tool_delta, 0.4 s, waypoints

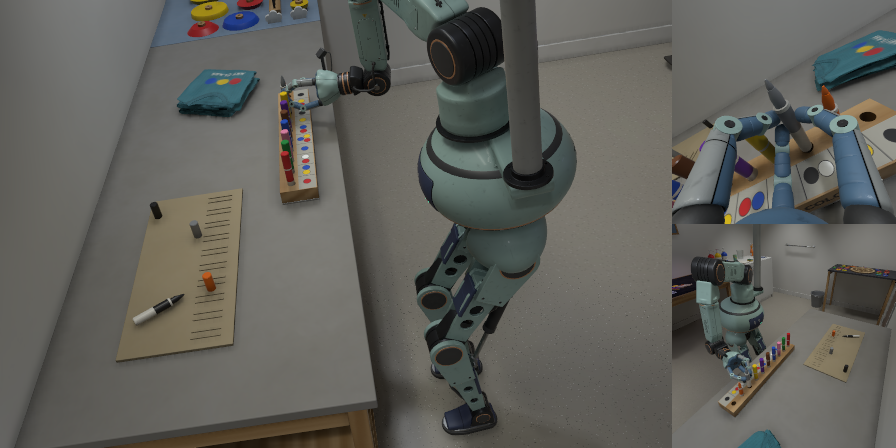R -247 839 1568, -99 11 9, 14 83 54, 14, tips 0 -13 144, 19 12 147, -10 3 144. Base. Camera 1720, -9 64 76, 99 13 0

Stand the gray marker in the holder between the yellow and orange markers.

R496504503500500500486t500501500i489494495m505504499 B500500500
